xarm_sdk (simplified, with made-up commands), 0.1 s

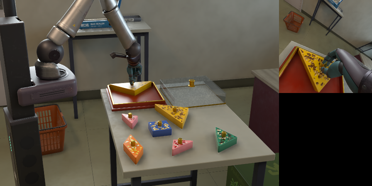R 505 108 63, -2 -2 -100, 50 87 -3, 9, tips 15 37 124, 22 62 123, 3 61 122, -10 40 66, -22 39 60. Base. Camera -332 -1574 792, 43 82 -39, 88 -47 0
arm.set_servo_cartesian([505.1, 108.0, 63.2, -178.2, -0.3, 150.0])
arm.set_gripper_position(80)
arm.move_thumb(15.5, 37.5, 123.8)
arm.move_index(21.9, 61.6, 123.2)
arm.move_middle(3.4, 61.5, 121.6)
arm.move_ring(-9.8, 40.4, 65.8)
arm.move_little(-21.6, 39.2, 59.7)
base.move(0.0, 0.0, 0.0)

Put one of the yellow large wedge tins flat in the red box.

arm.set_servo_cartesian([504.7, 108.0, 63.3, -178.2, -0.3, 150.0])
arm.set_gripper_position(0)
arm.move_thumb(14.4, 40.4, 121.8)
arm.move_index(21.1, 60.2, 122.2)
arm.move_middle(3.7, 60.2, 120.3)
arm.move_ring(-9.8, 40.5, 65.9)
arm.move_little(-21.2, 39.2, 58.9)
base.move(-0.1, 0.1, 0.0)
